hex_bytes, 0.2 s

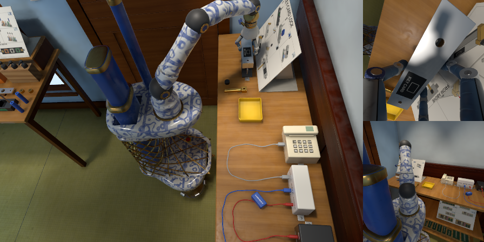R 205 991 1055, 1 100 0, 100 -1 -8, 73, tips 0 -45 147, 36 23 146, -40 23 146. Base. Camera 1097, -14 84 53, 99 16 0

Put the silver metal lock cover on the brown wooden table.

80080379B80080080097380080080080C7FA80D800800800800800800
